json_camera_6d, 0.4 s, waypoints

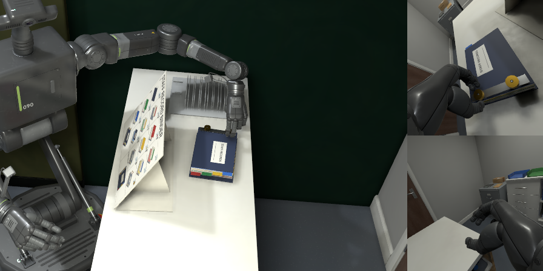R -387 265 1408, 79 37 48, 32 43 -85, 35, tips 15 22 124, 24 72 125, 7 72 125, -10 40 66, -21 39 60. L 96 -22 1987, -8 73 68, -6 -68 73, 31, tips 15 -24 124, 23 -70 125, 7 -70 125, -10 -40 66, -21 -39 59. Base. Camera 1383, 9 -73 -68
{"right": {"position": [-0.387, 0.265, 1.408], "rotation": [0.521, -0.824, -0.222, 0.317, 0.428, -0.846], "gripper": 0.035, "thumb": [0.015, 0.022, 0.124], "index": [0.024, 0.072, 0.125], "middle": [0.007, 0.072, 0.125], "ring": [-0.010, 0.040, 0.066], "little": [-0.021, 0.039, 0.060]}, "left": {"position": [0.096, -0.022, 1.987], "rotation": [-0.995, -0.015, -0.100, -0.063, -0.685, 0.726], "gripper": 0.031, "thumb": [0.015, -0.024, 0.124], "index": [0.023, -0.070, 0.125], "middle": [0.007, -0.070, 0.125], "ring": [-0.010, -0.040, 0.066], "little": [-0.021, -0.039, 0.059]}, "base": [0.000, 0.000, 0.000]}

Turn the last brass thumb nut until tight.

{"right": {"position": [-0.387, 0.265, 1.407], "rotation": [0.520, -0.824, -0.223, 0.316, 0.429, -0.846], "gripper": 0.035, "thumb": [0.015, 0.022, 0.124], "index": [0.023, 0.072, 0.125], "middle": [0.007, 0.072, 0.125], "ring": [-0.010, 0.041, 0.065], "little": [-0.021, 0.039, 0.060]}, "left": {"position": [0.094, -0.021, 1.988], "rotation": [-0.995, -0.015, -0.100, -0.062, -0.685, 0.726], "gripper": 0.031, "thumb": [0.015, -0.023, 0.124], "index": [0.024, -0.070, 0.125], "middle": [0.007, -0.070, 0.125], "ring": [-0.010, -0.040, 0.066], "little": [-0.021, -0.039, 0.059]}, "base": [0.000, 0.000, 0.000]}
